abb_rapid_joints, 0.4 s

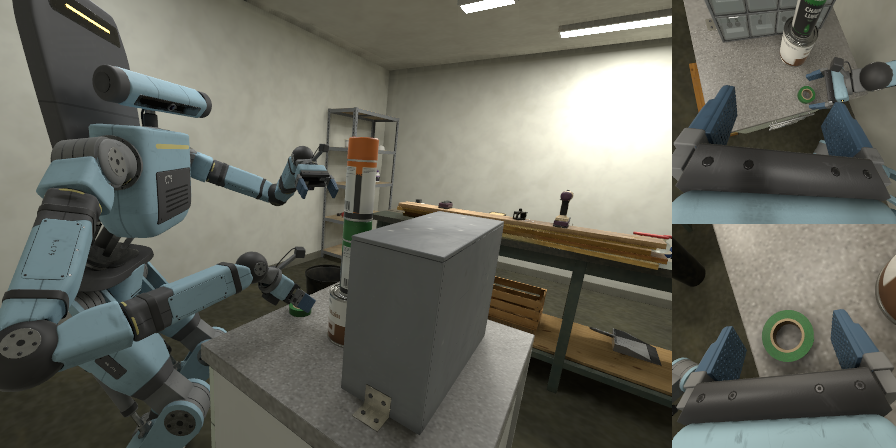R joints 9 51 -29 123 -142 49 14, 527 -272 46, 66 41 -63, 53 -85 -1, 94. L joints 68 16 -59 103 -115 63 9, 586 -92 314, 31 -76 -57, -93 -38 0, 94. Torso joints 331. Camera 511 -1092 434, 13 97 -21, 99 -12 6
T_ROB_R: MoveAbsJ [9.4,50.6,-28.7,122.6,-141.8,48.8,14.4], vmax, fine, tool0;
T_ROB_R: g_MoveTo 94.0;
T_ROB_L: MoveAbsJ [68.3,15.8,-59.1,102.8,-115.4,63.1,9.1], vmax, fine, tool0;
T_ROB_L: g_MoveTo 94.0;
Set_torso [330.6];

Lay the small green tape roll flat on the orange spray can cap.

T_ROB_R: MoveAbsJ [10.2,48.1,-30.2,119.5,-143.1,47.8,13.0], vmax, fine, tool0;
